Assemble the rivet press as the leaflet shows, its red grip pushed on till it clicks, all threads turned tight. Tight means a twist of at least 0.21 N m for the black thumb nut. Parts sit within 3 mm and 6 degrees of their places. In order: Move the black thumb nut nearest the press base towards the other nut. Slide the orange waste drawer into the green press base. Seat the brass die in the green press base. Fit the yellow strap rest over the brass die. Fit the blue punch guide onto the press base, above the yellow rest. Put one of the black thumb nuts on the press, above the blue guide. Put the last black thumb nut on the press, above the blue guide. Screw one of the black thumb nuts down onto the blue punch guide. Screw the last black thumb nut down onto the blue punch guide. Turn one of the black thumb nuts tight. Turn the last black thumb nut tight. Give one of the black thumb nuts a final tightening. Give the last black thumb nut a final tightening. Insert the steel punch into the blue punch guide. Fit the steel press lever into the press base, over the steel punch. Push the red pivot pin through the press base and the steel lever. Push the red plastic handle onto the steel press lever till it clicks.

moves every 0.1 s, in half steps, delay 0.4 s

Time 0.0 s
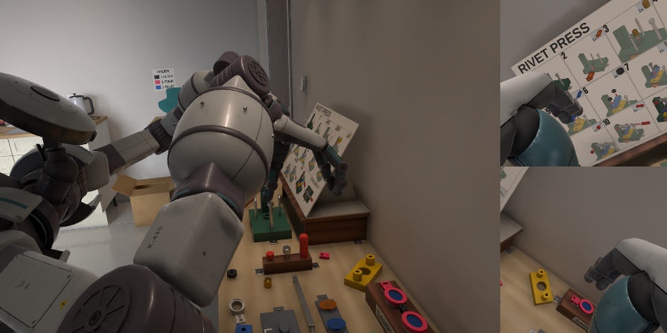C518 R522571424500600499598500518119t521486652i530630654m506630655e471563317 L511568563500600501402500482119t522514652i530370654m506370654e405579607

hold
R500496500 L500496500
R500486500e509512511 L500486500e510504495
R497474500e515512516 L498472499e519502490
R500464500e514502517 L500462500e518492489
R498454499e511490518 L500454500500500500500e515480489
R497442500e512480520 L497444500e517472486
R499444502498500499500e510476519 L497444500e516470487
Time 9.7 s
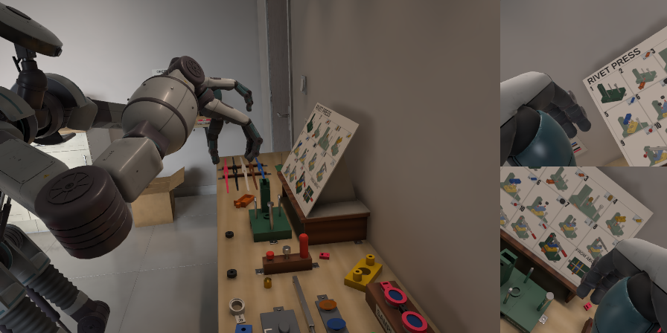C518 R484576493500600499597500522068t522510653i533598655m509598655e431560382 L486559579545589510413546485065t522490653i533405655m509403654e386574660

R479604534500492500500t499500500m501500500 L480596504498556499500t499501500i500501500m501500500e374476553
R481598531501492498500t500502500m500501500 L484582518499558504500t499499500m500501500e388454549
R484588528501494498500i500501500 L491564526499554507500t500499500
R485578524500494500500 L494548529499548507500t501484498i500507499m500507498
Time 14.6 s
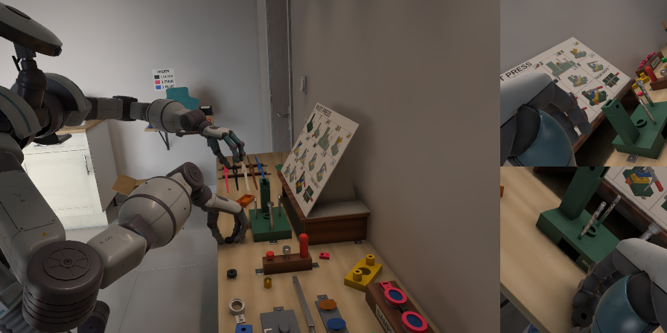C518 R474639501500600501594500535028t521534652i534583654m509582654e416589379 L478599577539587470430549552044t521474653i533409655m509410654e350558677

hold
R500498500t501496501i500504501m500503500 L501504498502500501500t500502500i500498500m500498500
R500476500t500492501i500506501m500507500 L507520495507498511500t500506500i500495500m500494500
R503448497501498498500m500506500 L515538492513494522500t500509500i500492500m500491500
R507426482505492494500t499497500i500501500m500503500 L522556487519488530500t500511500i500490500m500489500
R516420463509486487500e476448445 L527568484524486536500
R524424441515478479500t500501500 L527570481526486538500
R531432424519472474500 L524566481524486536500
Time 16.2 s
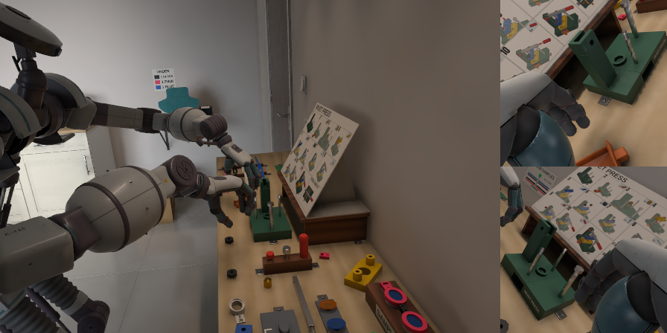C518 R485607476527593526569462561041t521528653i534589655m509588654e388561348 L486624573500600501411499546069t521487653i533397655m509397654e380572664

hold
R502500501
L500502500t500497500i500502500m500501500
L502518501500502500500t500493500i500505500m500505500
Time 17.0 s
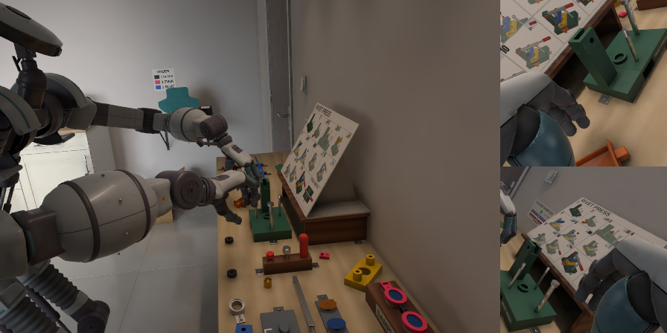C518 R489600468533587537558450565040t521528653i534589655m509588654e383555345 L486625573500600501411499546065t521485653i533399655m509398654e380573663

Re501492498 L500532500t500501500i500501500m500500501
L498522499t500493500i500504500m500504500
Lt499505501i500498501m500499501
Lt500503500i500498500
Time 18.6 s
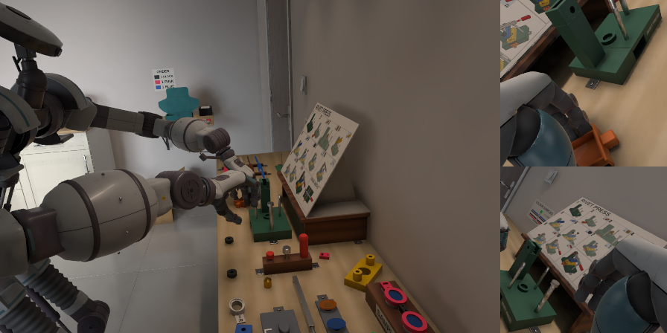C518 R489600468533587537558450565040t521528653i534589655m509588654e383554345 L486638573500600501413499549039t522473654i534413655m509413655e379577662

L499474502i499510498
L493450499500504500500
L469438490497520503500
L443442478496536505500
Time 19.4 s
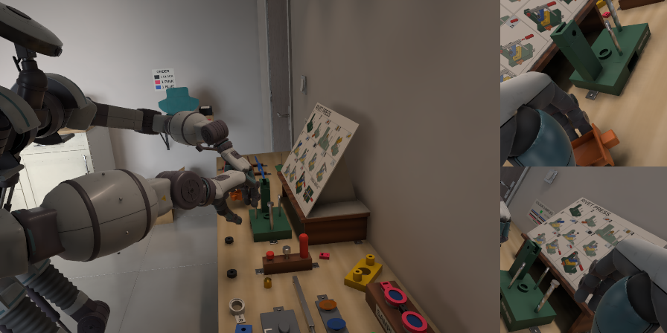C518 R489600468533587537558450565040t521528653i534589655m509588654e383554345 L480627571499600500420499560036t522471653i534414654m509414654e377572665

L512512397495554512500e598528434
L519516395497552510500e602530421
L519516395495550509500e598532413
L518516399496548507500e594528409
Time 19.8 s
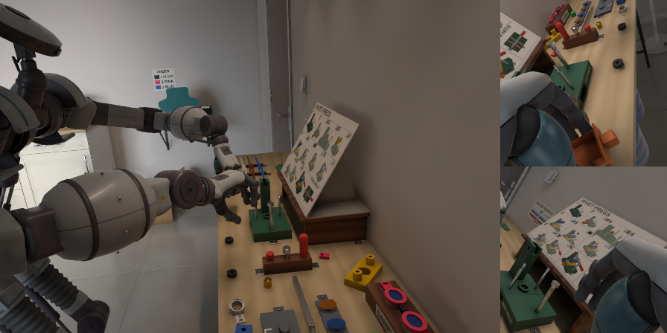C518 R489600468533587537558450565040t521528653i534589655m509588654e383555345 L473623556493600498450498586036t522471653i534414654m509414654e386573660

L514524410498542509500
L515528426498536506500
L512538455499522502500
L507540485
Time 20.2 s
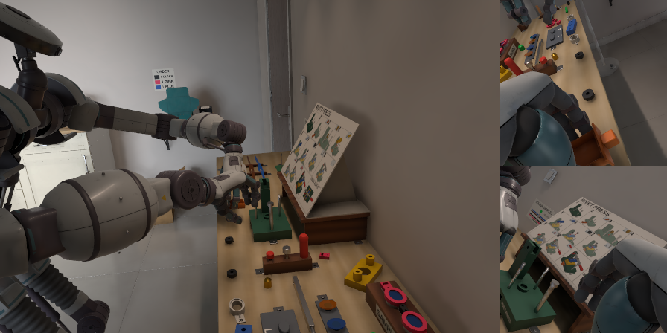C518 R489601468533587537558450565040t521528653i534589655m509588654e383554345 L476626534485599499485498599036t522471653i534414654m509414654e407579642

L502526501500500500500
L500508503
hold
hold
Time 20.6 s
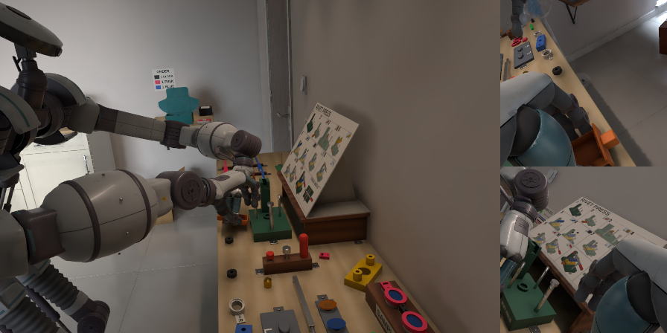C518 R489601468533587537558450565040t521528653i534589655m509588654e383554345 L478634524483598502502499600036t522471653i534414654m509414654e415584630

L505504497500498503500
L510506495499498504500
L510504498
L507500501
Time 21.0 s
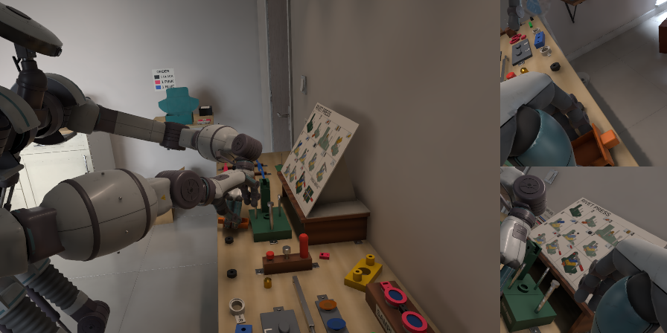C518 R489600468533587537558450565040t521528653i534589655m509588654e383554345 L478635524483598501502499600036t522471653i534414655m509414654e415585630

L503498503
L500496506
L500498506501500498500
L503500503501500496500
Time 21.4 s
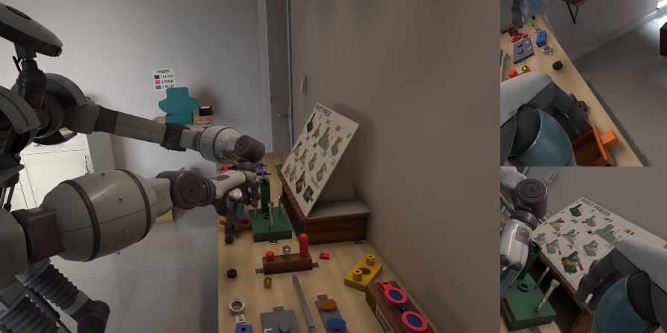C518 R489600468533587537558450565040t521528653i534589655m509588654e383554345 L480635524481598501501500600036t522471653i534414655m509414654e416585628

L504506498499496492500
L505508497500492487500
L507508495501488483500e487496518
L508508494500488482500
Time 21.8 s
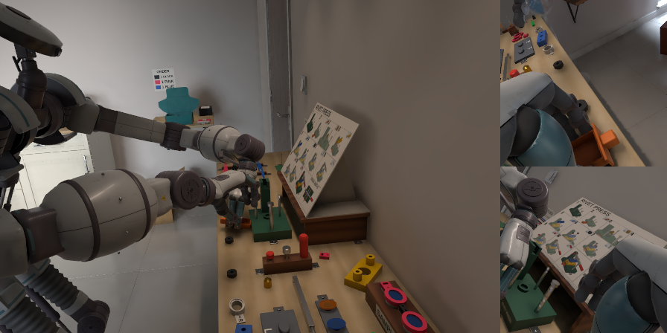C518 R489600468533587537558450565040t521528653i534589655m509588654e383554345 L480635525482598501501499600036t522471653i534414654m509414654e416585629

L505506497500492487500
hold
L501498498
L501500498498500499500
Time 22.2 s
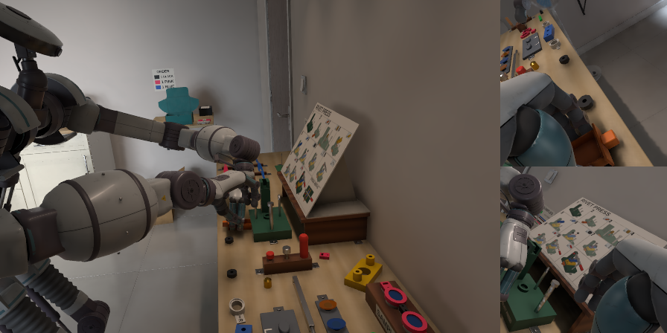C518 R489600468533587537558450565040t521528653i534589655m509588654e383554345 L482637524493600501494499600036t522471653i534414655m509414654e413585632

hold
hold
L516500500500498497500
L531504500502496494500
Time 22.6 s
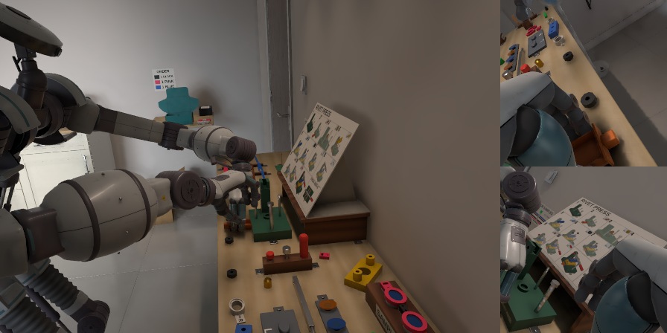C518 R489600468533587537558450565040t521528653i534589655m509588654e383554345 L483637523495600500493499600036t522471653i534414655m509414654e413585632

L526504501
hold
L500500500
hold
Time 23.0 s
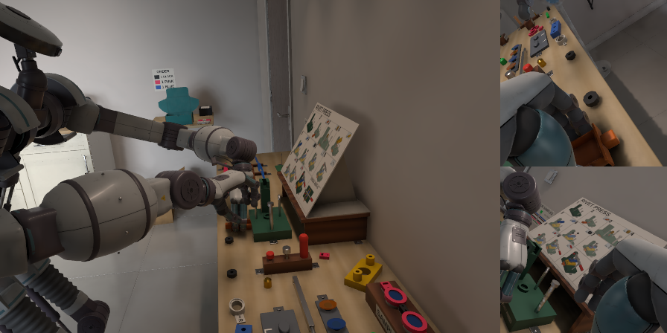C518 R489600468533587537558450565040t521528653i534589655m509588654e383554345 L487638523498600501491499600036t522471653i534414655m509414654e413585631

Lt502485497i499508498m499507499
Lt501495499i500503499m500502499
Lt500501500i500499500m500499500
hold
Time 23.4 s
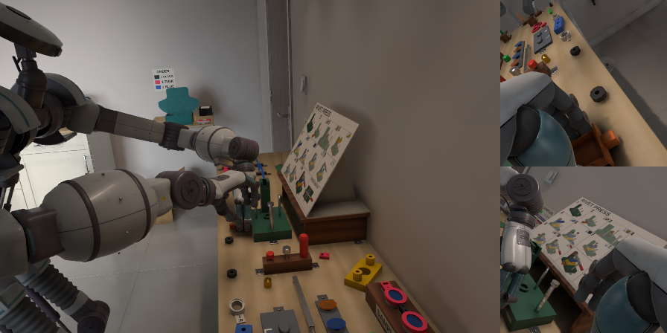C518 R489600468533587537558450565040t521528653i534589655m509588654e383554345 L487638523498600501491499600036t522471653i534414655m509414654e414585631

Li500499500m500499500
Lt500501500i500499500m500499500
Lt500503500i500497500m500497500
Lt500507500i500492500m500493500
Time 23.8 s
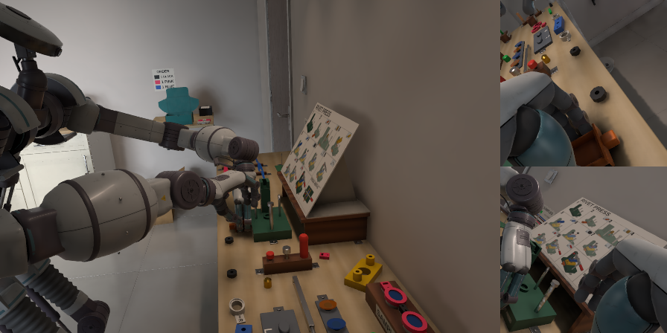C518 R489600468533587537558450565040t521528653i534589655m509588654e383554345 L487638523498600501491499600040t522473653i534413655m509413654e414585631

Li500493500
Lt500503500
hold
hold
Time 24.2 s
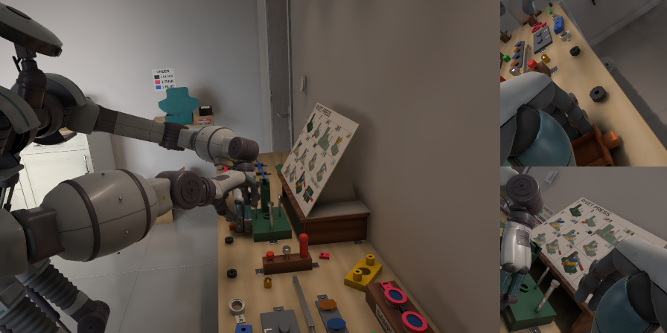C518 R489600468533587537558450565040t521528653i534589655m509588654e383554345 L487638523498600501491499600049t522477653i534407655m509408654e414585631

L498496499
L491474498496500499500
L480452493488500498500
L450456478467500496500e452518538
L428476465450502494500
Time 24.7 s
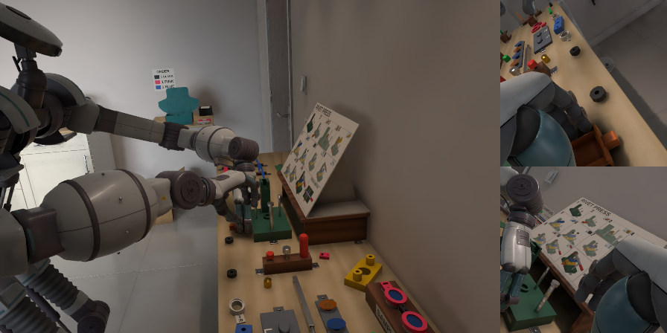C518 R489600468533587537558450565040t521528653i534589655m509588654e383554345 L487638523498600501491499600054t522479653i534405655m509405654e414585631

L431508470451500493500
L457532479463500494500
L502534488479500497500
L541522498
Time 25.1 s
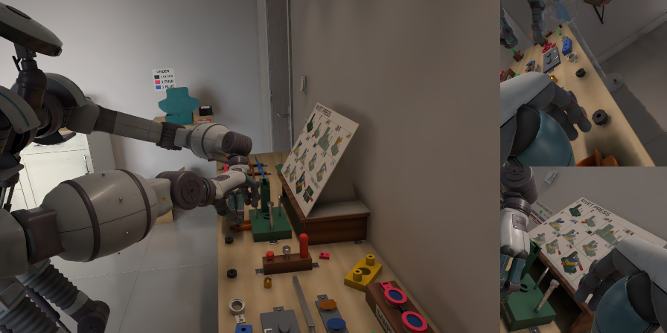C518 R489600468533587537558450565040t521528653i534589655m509588654e383554345 L478629518501598481492519598054t522479653i534405655m509405654e405589638

L558508502
L557504504e531496476
L543500505
L530498505
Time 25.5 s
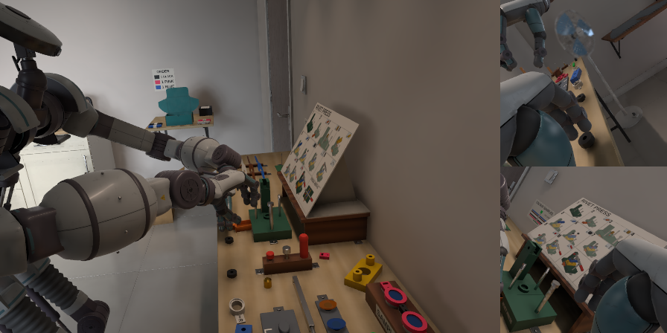C518 R489600468533587537558450565040t521528653i534589655m509588654e383554345 L477634515504593464492536593054t522479653i534405655m509405654e397598638

L514500502
hold
hold
Lt498500500
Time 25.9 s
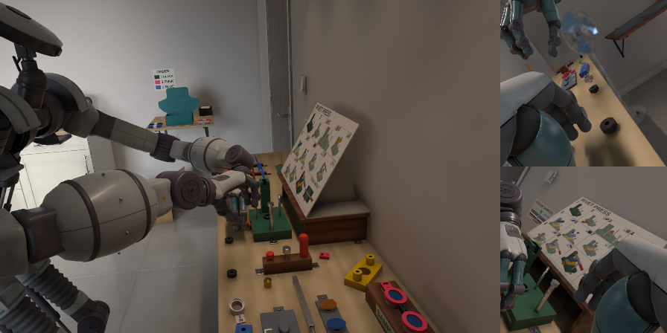C518 R489600468533587537558450565040t521528653i534589655m509588654e383554345 L487634516503593464492537593054t522479653i534405655m509405654e403598633

R501502498500502500500t500498500i500501499m500502500 L500496500t498500501
R504510493500514506500t500497500i500503499m500503500 L493476499
R507518485502528513500i500503500 L483452501t498500500
R511524478504542517500 L474432518498494499500
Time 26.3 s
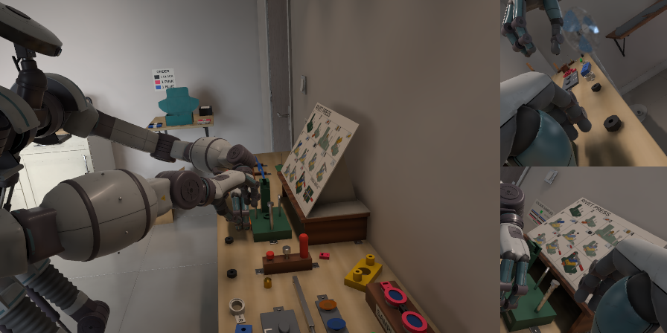C518 R489600468533587537558450565041t521528653i534589655m509588654e383554345 L487635515503593464492536593054t523479653i534405655m509405654e403598633

R515528473504552520500 L473430540498484499500e465464557
R516528472506556521500 L480440570496474499500t501500500e442460574
R519528472506556521500 L490454592494466498500e423462581
R520532470505556522500 L494466603493462496500e411464579
